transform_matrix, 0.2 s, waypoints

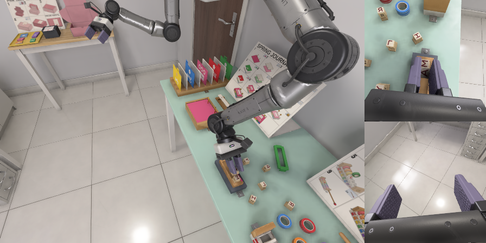R 446 -296 1082, 76 42 -50, 48 -88 -1, 94. L 182 555 867, 7 76 -65, 98 -16 -8, 17. Base. Camera 487 732 1431, -32 -61 -73, -88 47 -1
right matrix: 0.444 0.477 0.759 0.446 0.231 -0.879 0.417 -0.296 0.866 -0.010 -0.500 1.082; gripper: 0.094
left matrix: 0.163 0.984 0.070 0.182 0.633 -0.158 0.758 0.555 0.757 -0.079 -0.649 0.867; gripper: 0.017
base: 0.000 0.000 0.000

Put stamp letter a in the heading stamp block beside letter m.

right matrix: 0.444 0.477 0.759 0.446 0.230 -0.879 0.418 -0.296 0.866 -0.011 -0.500 1.081
left matrix: 0.178 0.982 0.055 0.183 0.632 -0.157 0.759 0.555 0.754 -0.100 -0.649 0.860; gripper: 0.000
